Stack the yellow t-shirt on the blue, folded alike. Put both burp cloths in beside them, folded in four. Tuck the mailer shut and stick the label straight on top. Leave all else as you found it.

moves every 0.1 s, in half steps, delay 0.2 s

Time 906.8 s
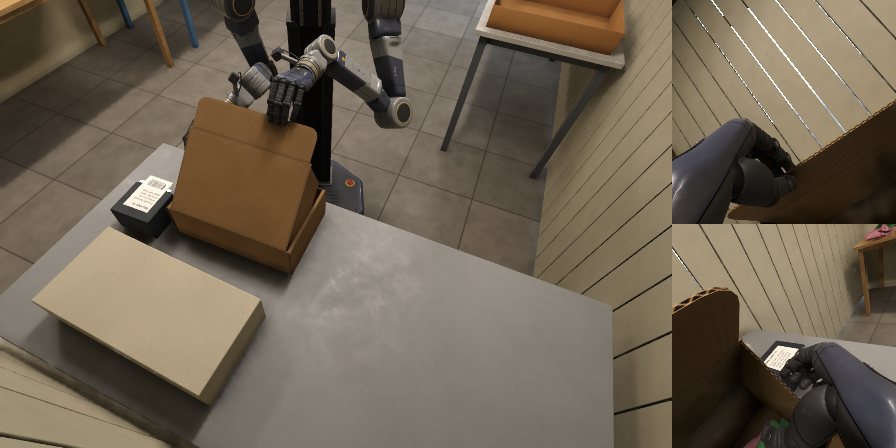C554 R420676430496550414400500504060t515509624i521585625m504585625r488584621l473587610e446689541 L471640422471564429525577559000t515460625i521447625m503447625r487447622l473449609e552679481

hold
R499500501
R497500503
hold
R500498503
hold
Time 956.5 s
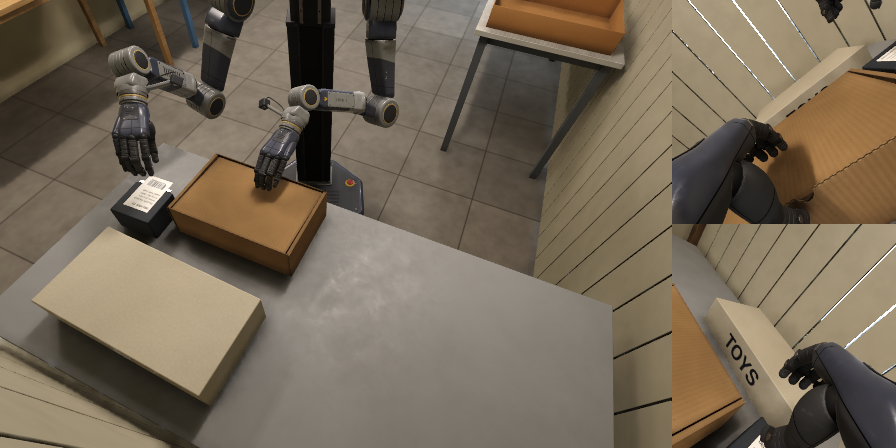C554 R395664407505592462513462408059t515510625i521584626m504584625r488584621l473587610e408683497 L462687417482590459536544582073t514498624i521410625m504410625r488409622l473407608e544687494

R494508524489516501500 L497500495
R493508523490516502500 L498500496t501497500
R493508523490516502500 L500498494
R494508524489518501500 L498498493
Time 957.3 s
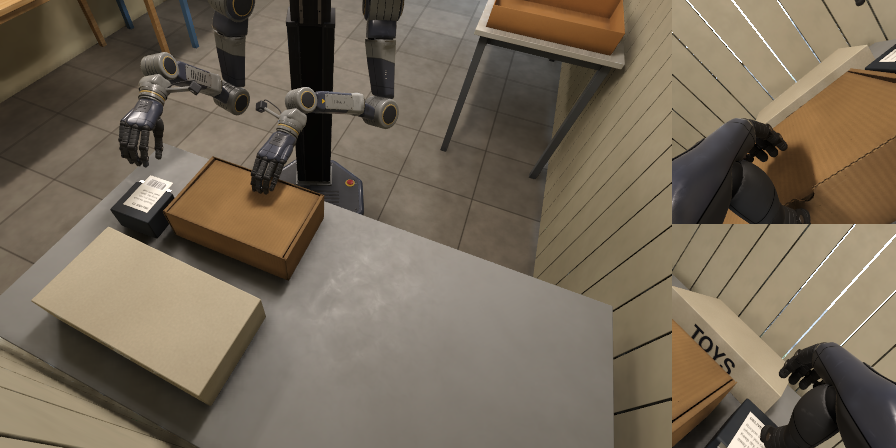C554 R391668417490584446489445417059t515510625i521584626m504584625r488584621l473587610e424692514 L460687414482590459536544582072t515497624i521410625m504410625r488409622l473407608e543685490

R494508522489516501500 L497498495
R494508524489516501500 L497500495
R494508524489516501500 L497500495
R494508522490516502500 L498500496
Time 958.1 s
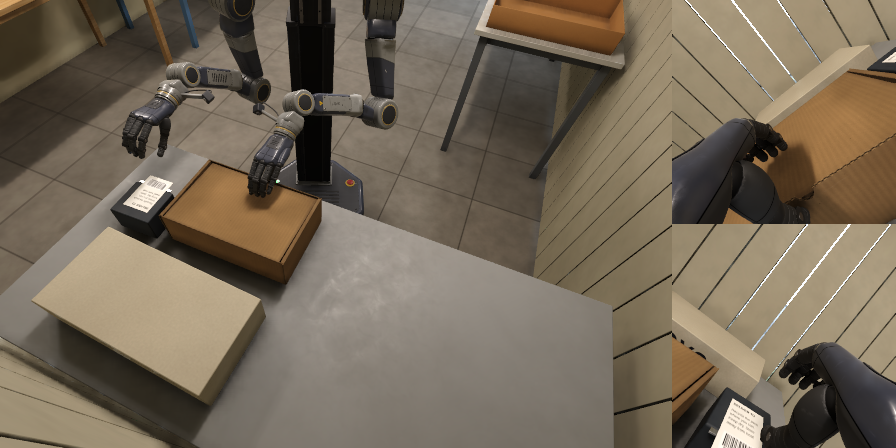C554 R388671423479576439475435428059t515510625i521584626m504584625r488584621l473587610e438692528 L459687412482590459536544582071t515496625i521410625m504410625r488409622l473407608e542684488

Lt500499499
hold
R500500503
hold
hold
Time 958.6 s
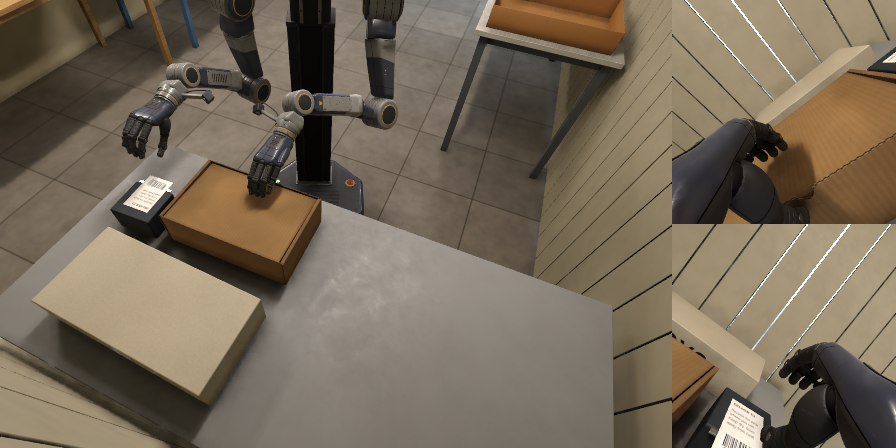C554 R388671423479576439476435428059t515510625i521584626m504584625r488584621l473587610e437693528 L459687412482590459536544582071t515496624i521410625m504410625r488409622l473407608e542684488

R501500501 Lt499500500
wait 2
L506488508t500495500i500505500m500505500r500505500l500505501
L511476512
L513468504t500498500i499500500m500501500r500505500l500504501
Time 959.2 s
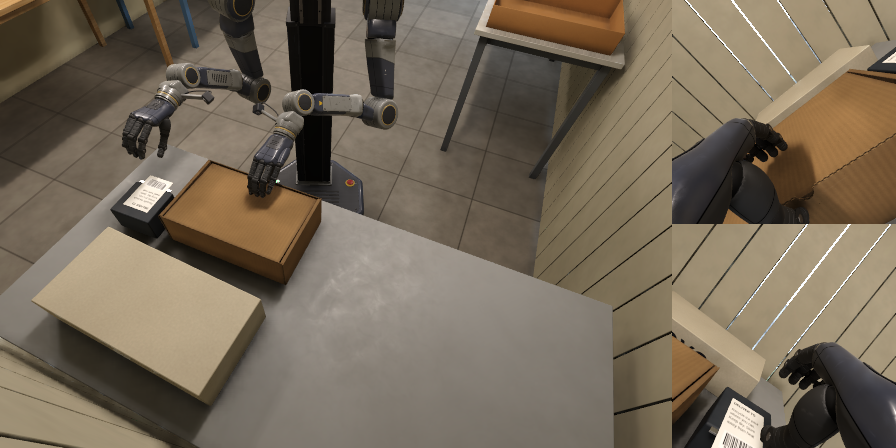C554 R388672423479576439476435428059t515510625i521584626m504584625r488584621l473587610e438692528 L459687412482590459536544582069t515495624i521411625m504411625r488410622l473409609e542684488

L512462492t500493500i500502500m500501500r500502500l500501500
L511460488t500499500i500502500m500502500
L509464487501502499500
L514472478503512497500e517478467
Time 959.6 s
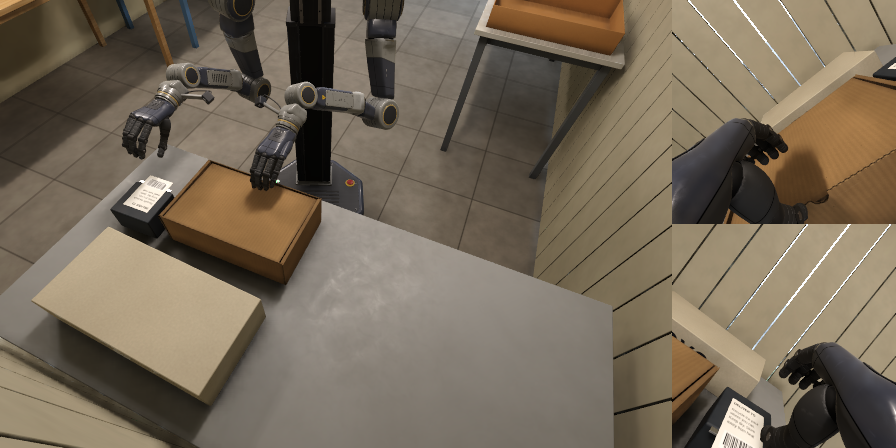C554 R388672423479576439476435428059t515510625i521584626m504584625r488584621l473587610e438692528 L462680412482590459536544582060t515489624i521414625m504414625r488415622l473413609e543682485

L521478471507522495500
L524480468507528495500
L522482466507528495500
L521482468507528495500
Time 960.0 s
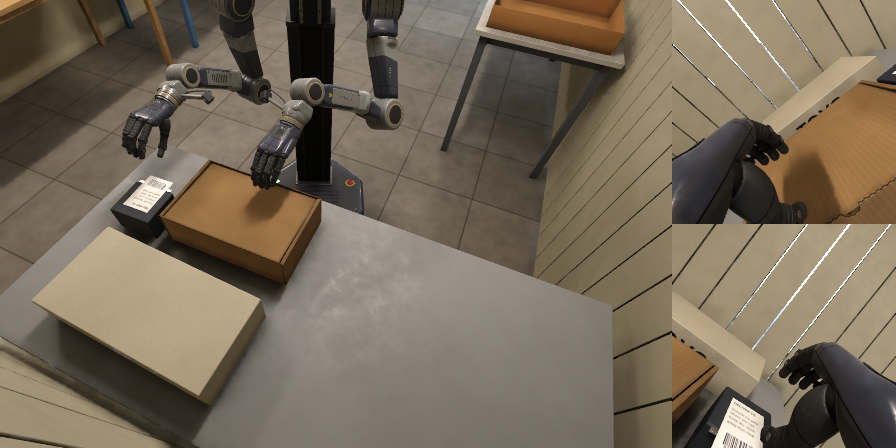C554 R388672423479576439476435428059t515510625i521584626m504584625r488584621l473587610e438693528 L465674405480592466549540578060t515491624i521416625m504416625r488415622l473413609e547677477

L521480468510528495500
L521480468510528495500
L520482472507526495500
L512488484504516498500
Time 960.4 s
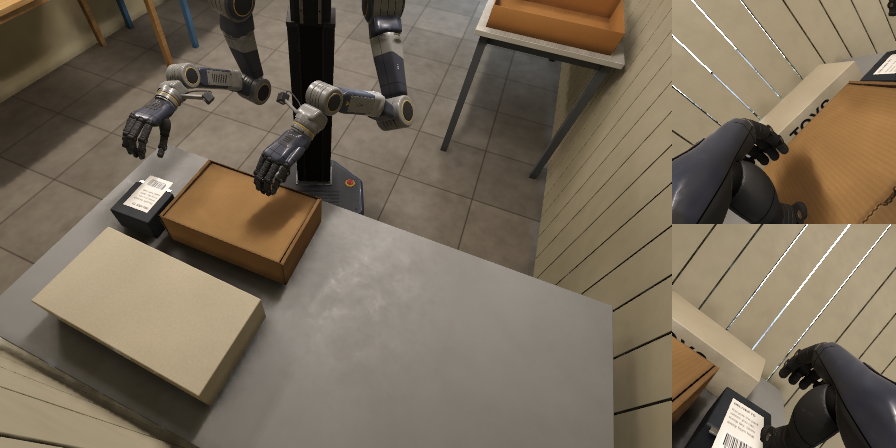C554 R388671423479576439476435428059t515510625i521584626m504584625r488584621l473587610e438693528 L469670399478594475564533569060t515491624i521416625m504416625r488415622l473413609e553668469

hold
R500498503 L500498503
hold
hold
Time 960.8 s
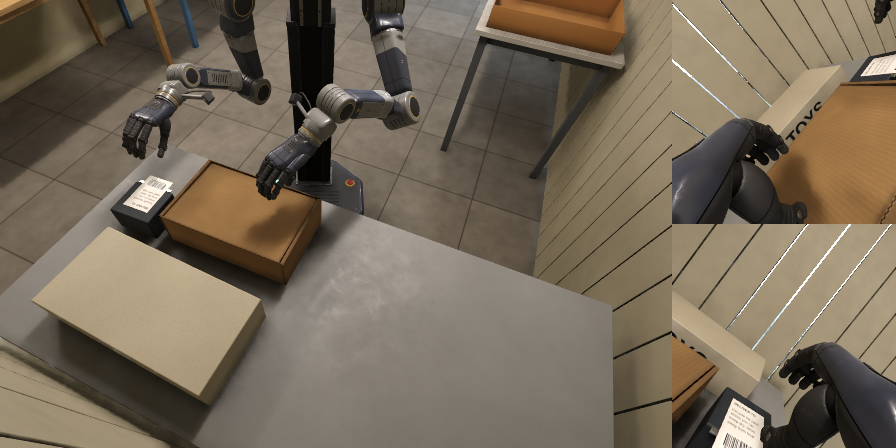C554 R388671423479576439476435428059t515510625i521584626m504584625r488584621l473587610e438693528 L471669396477595480571531563060t515491624i521416625m504416625r488415622l473413609e554665466

R503498500 L503500503 B500500499
R506498500 L507500504 B501500497
R510498498500498500500 L512498505500498500500 B502500495
R513500498500496500500 L516498506 B503500493
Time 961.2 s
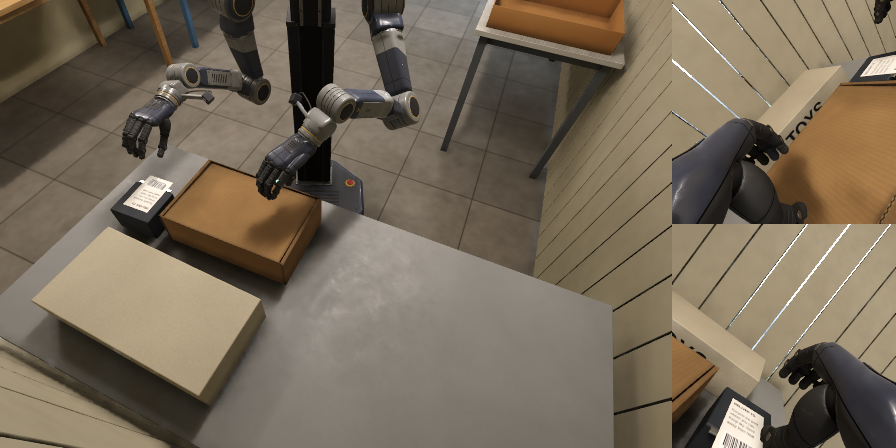C554 R388671423479576439475435428059t515510625i521584626m504584625r488584621l473587610e437693528 L471669396477595480571531563060t515491624i521416625m504416625r488415622l473413609e554666466

R515500495500496500500 L520500505500496500500 B503500491
R519500493500496500500 L523500507500494500500 B503500489
R521498495500494500500 L526498510500494500500 B504500487
R524498494500494500500 L530498511499494499500 B505500486
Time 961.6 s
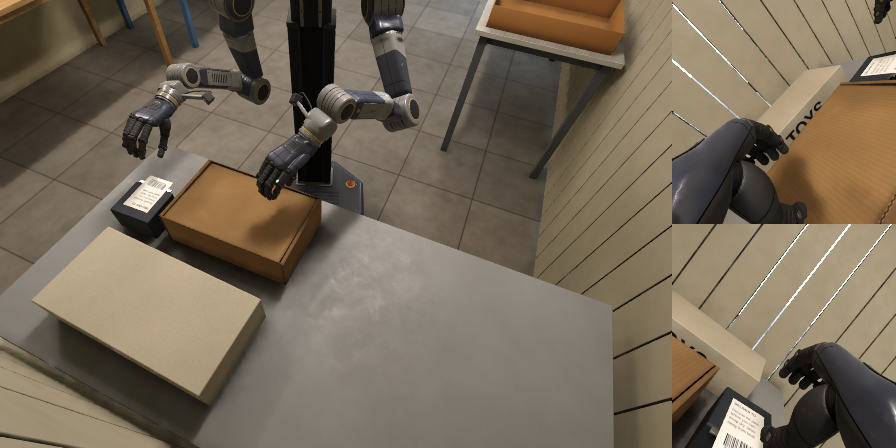C554 R388672423479576439476436428059t515510625i521584626m504584625r488584621l473587610e437693528 L471669396477595480571531563060t515491624i521416625m504416625r488415622l473413609e553667465

R526498491500494500500 L532500510500494500500 B506500484
R529500488500494500500 L535500509500494500500e521508516 B506500483
R532498488500492500500 L539498511500494500500 B506500481
R533498490500492500500 L542498513500492500500 B507500480
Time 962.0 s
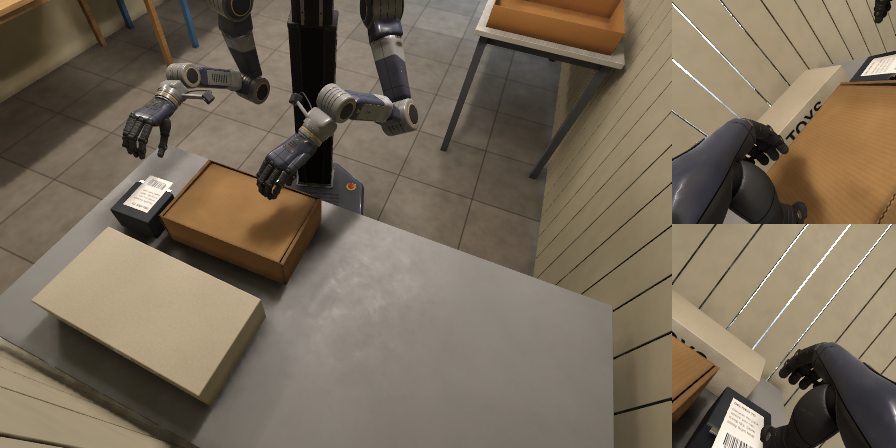C554 R388672423479577439475436427059t515510625i521584626m504584625r488584621l473587610e436692529 L472669396477595479571531563060t515491624i521416625m504416625r488415622l473413609e553670463

R533498490499492499500 L543498515500492500500 B507500479
R535500488499490499500 L545500513500492500500 B507500479
R538500488500490500500 L545500513500490500500 B507500478
R538498488500492500500 L546498514500490500500 B508500477
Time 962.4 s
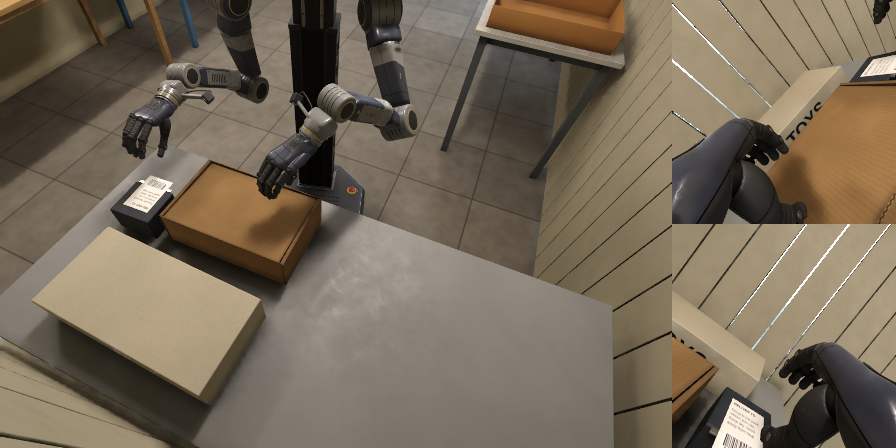C554 R388671423479576439475435428059t515510625i521584626m504584625r488584621l473587610e435692530 L472669396477595479571531563060t515491624i521416625m504416625r488415622l473413609e553673461

R539498487500490500500 L547498513501492499500 B508500476
R539498487500490500500 L547500513501492499500 B508500476
R538498488500490500500 L546500514500490500500 B508500477
R539498487500490500500 L546498514500490500500 B508499477
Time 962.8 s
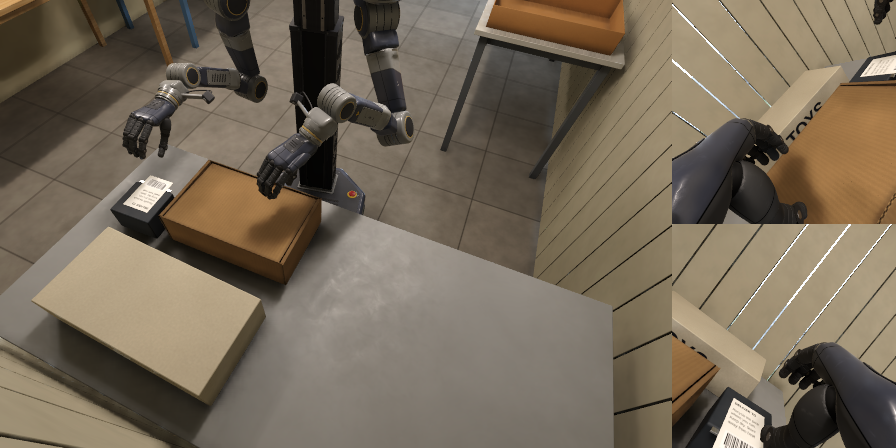C554 R388671423479577439475436428059t515510625i521584626m504584625r488584621l473587610e434692530 L472669396477595480571531563060t515491624i521416625m504416625r488415622l473413609e550677459

R538500488500492500500 L547498513500492500500e518510524 B508499477
R535500488500492500500 L543500512500492500500 B507500478
R535498488499490499500 L542500513501492499500 B507500479
R535498488500492500500 L542498513501492499500 B507500480
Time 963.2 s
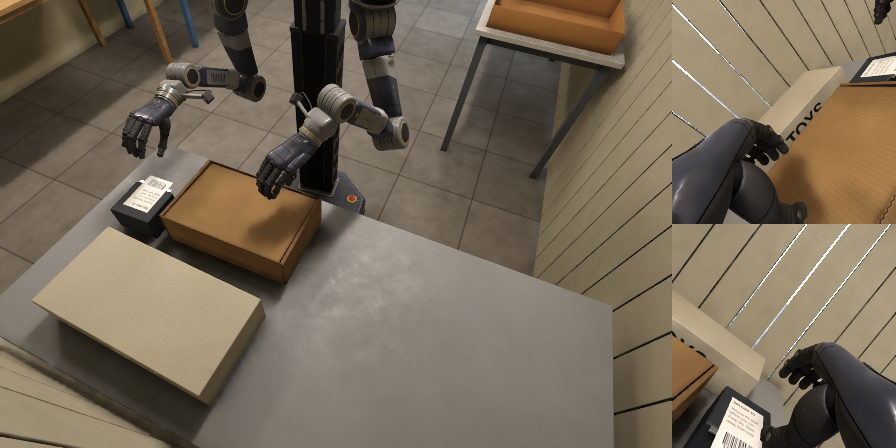C554 R388672423479577439475436427059t515510625i521584626m504584625r488584621l473587610e433692531 L471669396476595480571531563060t515491624i521416625m504416625r488415622l473413609e547680458

R532500488500492500500 L540498512499492499500 B507500480
R528500490500492500500 L536500511500492500500 B506500482
R526498491500494500500 L533500511500494500500 B506500483
R525498493500494500500 L532498510500494500500 B505500485
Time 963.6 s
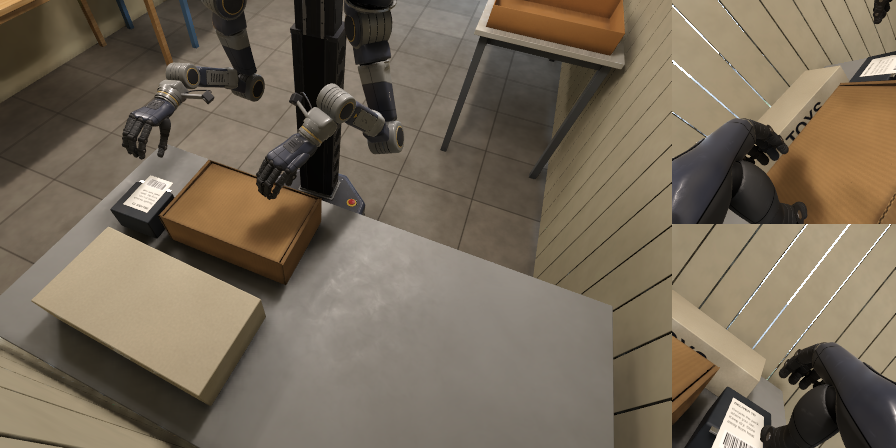C554 R388672423479577439475436427059t515510625i521584626m504584625r488584621l473587610e432692532 L471669396477595480571531563060t515491624i521416625m504416625r488415622l473413609e544683457

R522498493500494500500 L527498508500494500500 B504500486
R521500495500496500500 L523498507500496500500 B504500488
R517500496499496499500 L520498507500496500500 B504500490
R514500496 L516500506 B503500492
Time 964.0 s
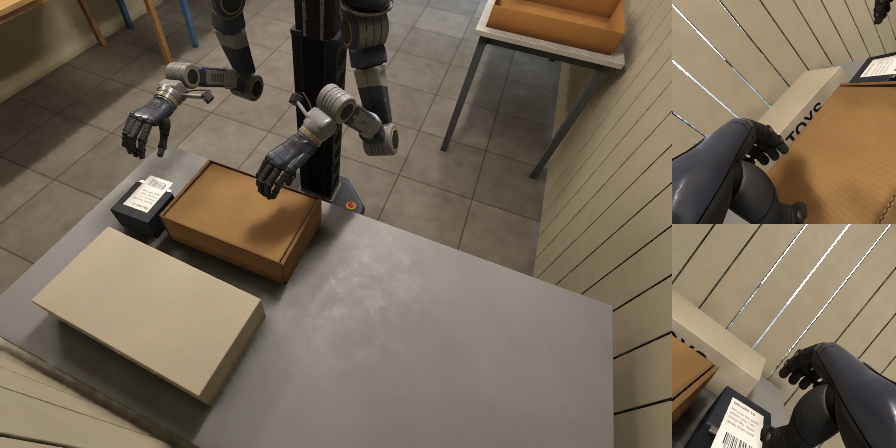C554 R388671424479577440475436427059t515510625i521584626m504584625r488584621l473587610e431692532 L471669396476595480571531563060t515491624i521416625m504416625r488415622l473413609e541685457

R510500498500498500500 L513500504499498499500 B502500494
R506498500 L509498505 B501500496
R504498501499498501500 B501500498
R501498501
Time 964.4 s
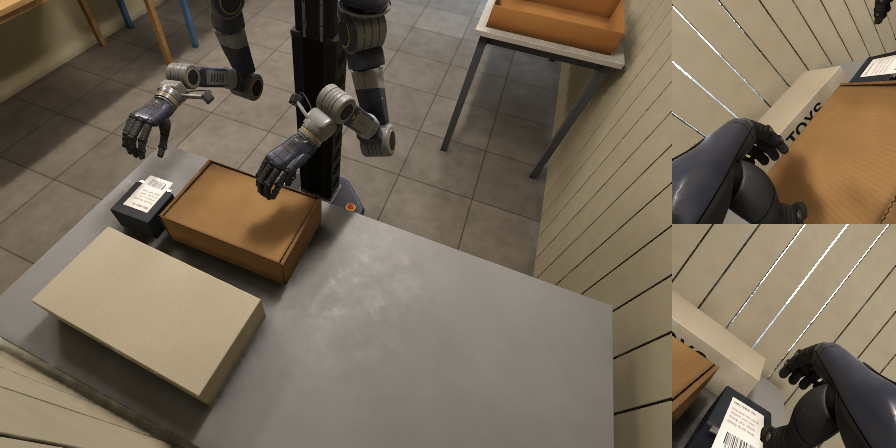C554 R388671424479577439475436428059t515510625i521584626m504584625r488584621l473587610e430692532 L471669396477595479572531562060t515491624i521416625m504416625r488415622l473413609e539686457

R499498501500500500500 L501500501
hold
hold
hold
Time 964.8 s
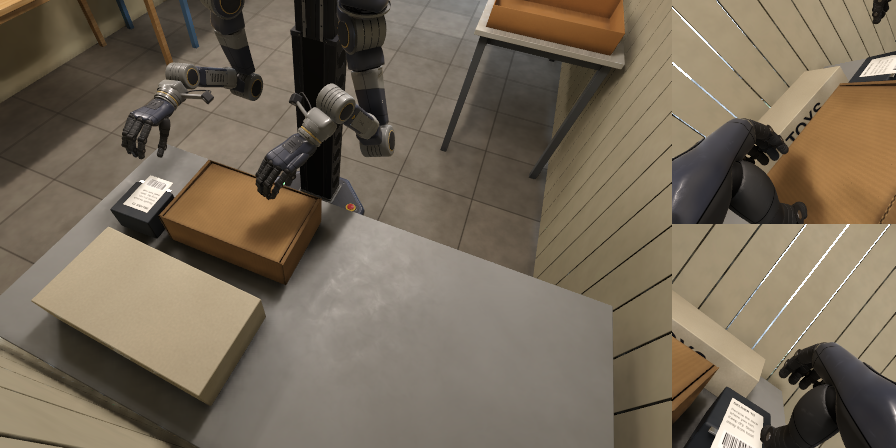C554 R387671423479576439475436428059t515510625i521584626m504584625r488584621l473587610e430692532 L471669396477595479572531562060t515491624i521416625m504416625r488415622l473413609e539686457

R502510510493500502500t500508500i500493500m500492501r500492500l500493500 L500496492501512496500t500494500i500505500m500505500r500505500l500505500
R505522518488500505500t500511500i500489500m500488501r500488500l500489500 L500492482504526493500
R507526519485502505500t500511500i500489500m500488500r500488500l500490499 L502488477504530493500i500505500m500505500r500505500l500505500
R507526519483502507500t500502499i500498499m500499499r500494500l500494499 L502488477504528493500t500500501i500501500m500500501r500504500l500504500
R504526520483502507500t500510498i499493499m500497499r500497500l500495500 L500490479504528493500t500496500i500503500m500501500
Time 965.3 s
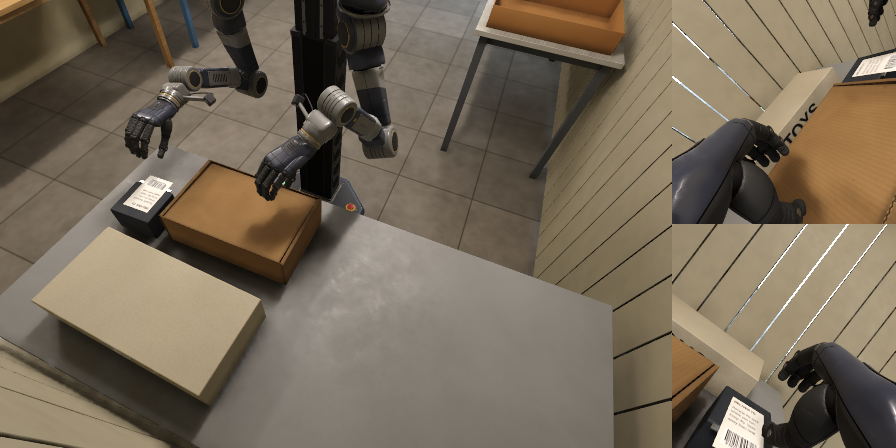C554 R388675426477571433477429433039t515519625i521574626m504573626r488573622l473576609e439691539 L471667392478596485582527551050t515485624i521420625m504421625r488420622l473418609e542681449

R504526520485502505500t500503500i500496500m500497500l500497500 L497488479504528493500t500498500m500503500r500502500
R504524520486500504500t500502500 L498490482502528491500t500497500m500502500
R504522517488500505500t500505499i500497499 L499490483502524491500t501492499i500505499m500503499
R505522515490502502500t500499500i500499500 L499492486503520494500t500498500i500502500m500501500
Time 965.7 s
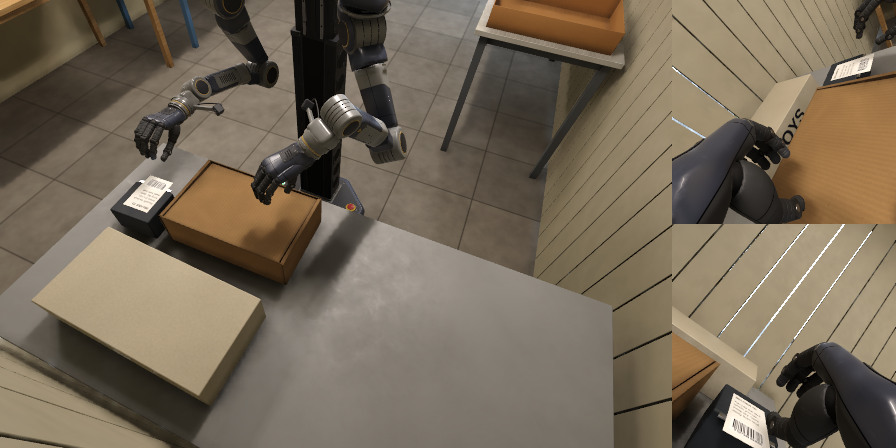C554 R389680430473561426479421442030t515524624i521569626m504570625r488570622l473572609e442687549 L471666388482598492593520532045t515483624i521423625m504423625r488423622l473421609e544673438

R506518514494502500500t500499501i500501500 L500494492503514497500t500502500i500499500
R502510510495500503500 L500496494501510499500
R499506507495500503500e413488535 L500496494500508497500
R499508504496500502500e430488521 L500496494500508497500
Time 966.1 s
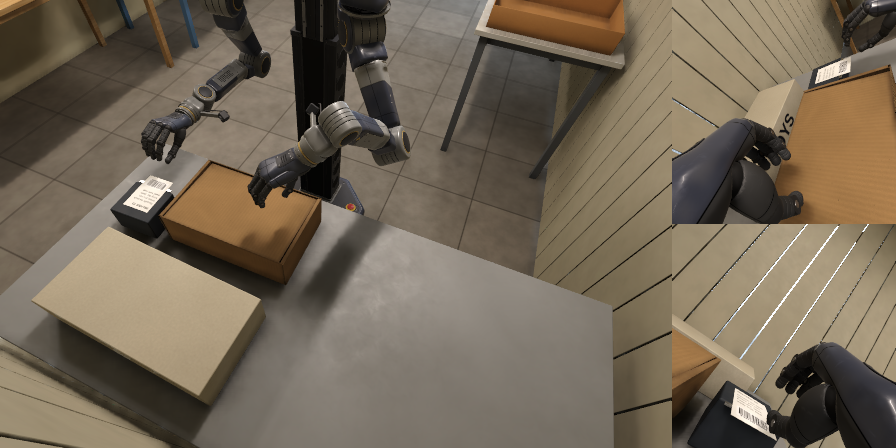C554 R390684432472557423480418446030t515525624i521569625m504569625r488570622l473572609e430684560 L471664385484599496596516522042t515481624i521424625m504424625r488423622l473421609e544668432

R500508506496502502500 L500496494501510499500
R503508505495500503500 L501496493501512496500
R503514503492500503500 L498496490500518494500
R503518500492500503500 L492498488500524494500
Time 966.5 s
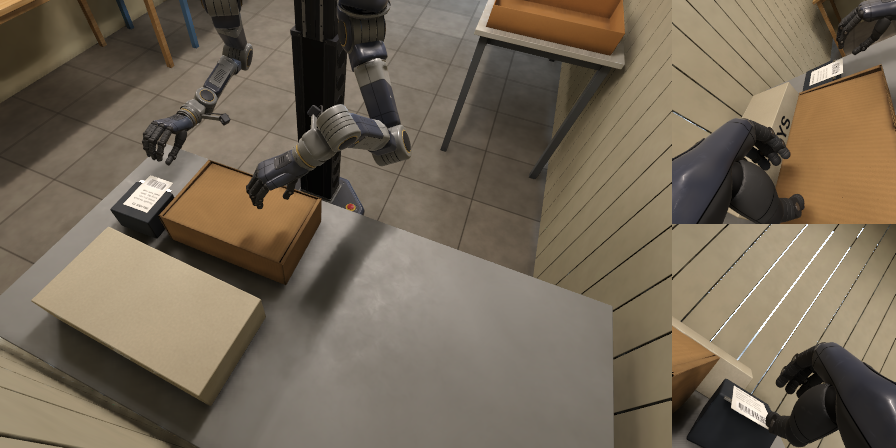C554 R389686433470553421481415450030t515524625i521569625m504569625r488570622l473572609e417682564 L471664383487599498598514514044t515483624i521424625m504424625r488423622l473421609e543665429

R500520500493500502500 L491498486498528493500
R500522500493500502500 L491498486498528493500
R500522500495500503500 L494498486498526493500
R500520500495500503500 L494498486498526493500
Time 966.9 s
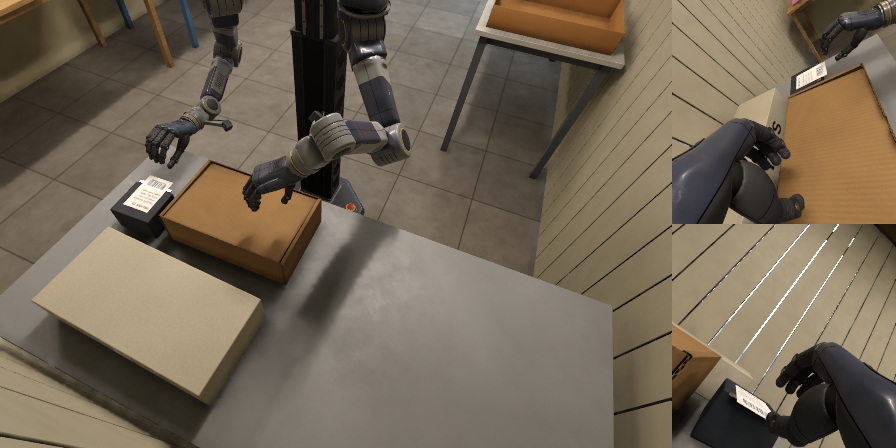C554 R389689432469549418482413455030t515524625i521569625m504569625r488570622l473572609e410680564 L470664380491600499600509496044t515483624i521424625m504424625r488423622l473421609e540658423

R500520500493502502500 L492500488500526492500
R500522500492502503500 L492500488500526492500
R500522500492500503500 L494498486498526493500e479460476
R500516500 L494498489500522494500e482464481
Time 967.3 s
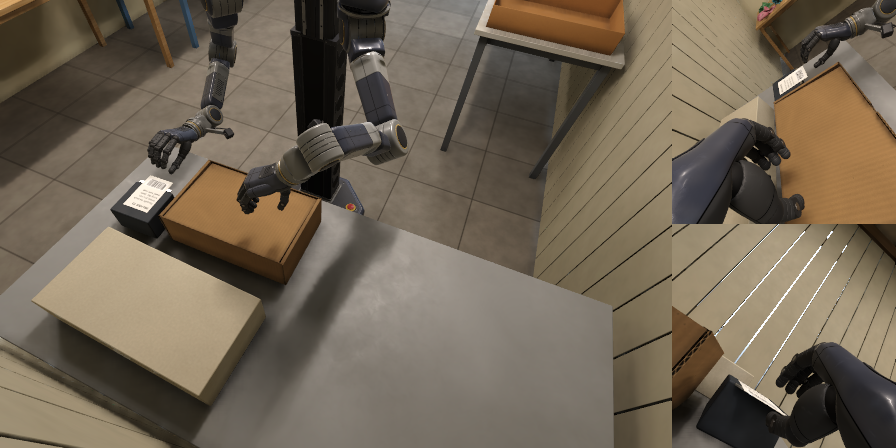C554 R389695432467543416484410460030t515524625i521569625m504569625r488570622l473572609e407681562 L468664377497600500596503473044t515483624i521424625m504424625r488423622l473421609e535651417

R501508501499500501500 L497498495500512497500
hold
hold
hold
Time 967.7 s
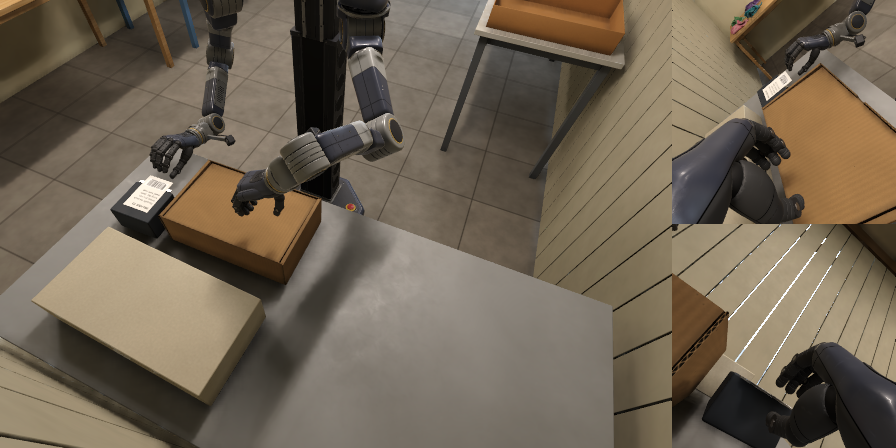C554 R389697432467541415485409462030t515524625i521569625m504569625r488570622l473572609e406681561 L467664375500600500593500463044t515483624i521424625m504424625r488423622l473421609e533646415

hold
hold
R499500501 L499500501
hold
L500500503
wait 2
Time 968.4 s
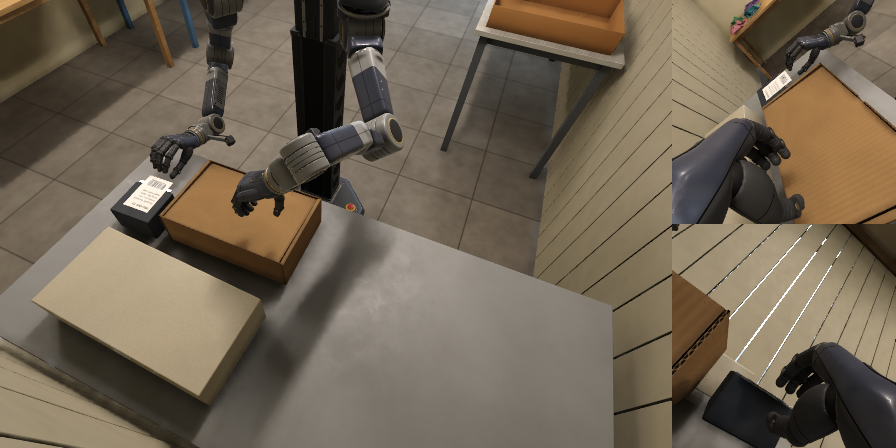C554 R389697432467541415485409462030t515524625i521569625m504569625r488570622l473572609e406681561 L467664375500600500593500463044t515483624i521424625m504424625r488423622l473421609e533646415

R497498492
R493498483
R493498481
R493498481
R493498481 L500498503
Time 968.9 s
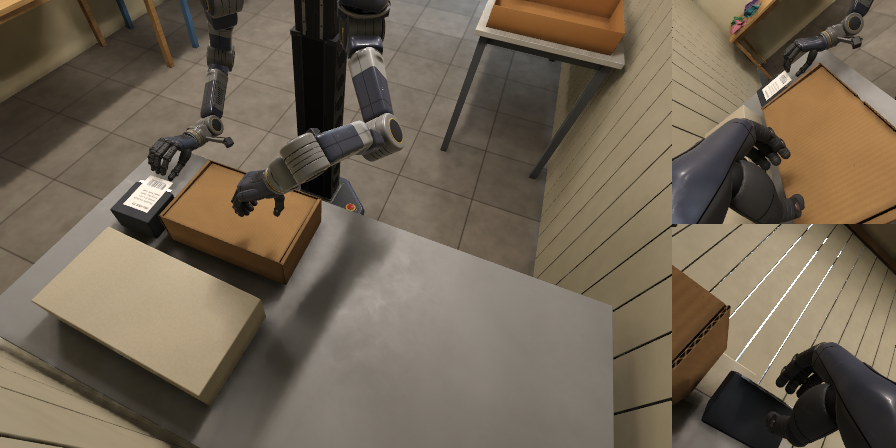C554 R388697428467541415486409462030t515524625i521569625m504569625r488570622l473572609e407683558 L467664375500600500593500463044t515483624i521424625m504424625r488423622l473421609e533646415

R493498481499500499500
R493498481
R493498481
R495498490
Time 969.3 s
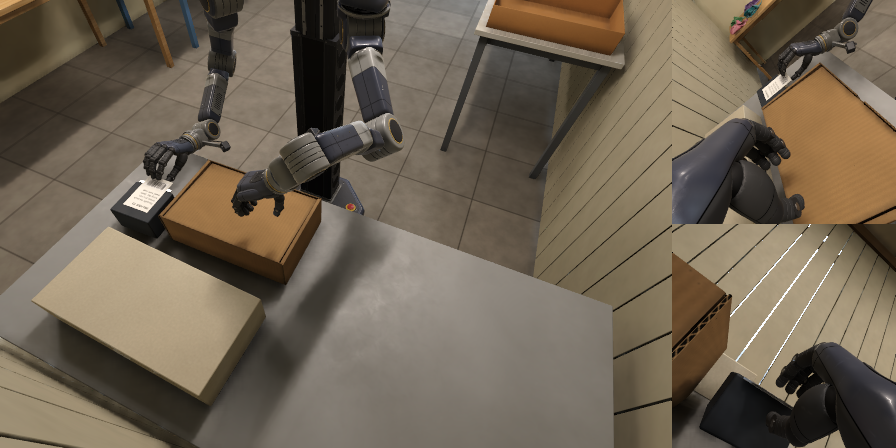C554 R386697423467541415485409462030t515524625i521569625m504569625r488570622l473572609e408685553 L467664375500600500593500463044t515483624i521424625m504424625r488423622l473421609e533646415

R499498499
hold
hold
Rt500505500i500496500m500496500r500496500l500496500
Rt500506500m500495500r500495500l500495500
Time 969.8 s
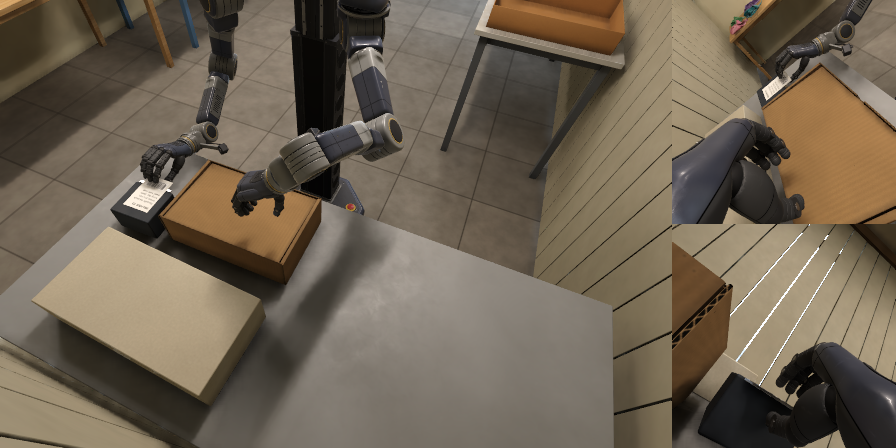C554 R385697422467541415485409462030t515525625i521569625m504569625r488570622l473571609e409686552 L467664375500600500593500463044t515483624i521424625m504424625r488423622l473421609e533646415

Rt500506500i500495500m500495500r500495500l500495500
Rt500505500i500495500m500495500r500495500l500495500
Rt500505500i500495500m500495500r500495500l500495500
Rt500505500i500495500m500495500r500495500l500495500
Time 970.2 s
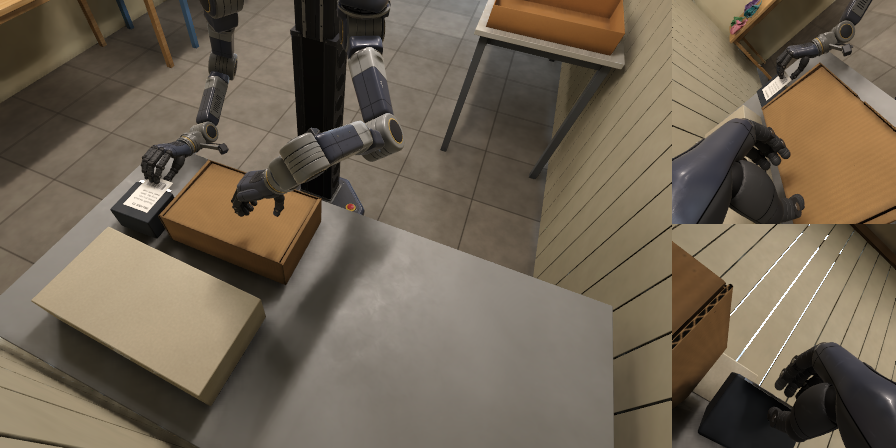C554 R385697422467541415485409462017t515531625i521564625m504563625r488564622l472565609e409686552 L467664375500600500593500463044t515483624i521424625m504424625r488423622l473421609e533646415

Rt500505500i500495500m500495500r500495500l500495500
Rt500505500i500495500m500495500r500495500l500495500
Rt500505500i500495500m500495500r500495500l500495500
Rt500505500i500495500m500497500r500495500l500495500
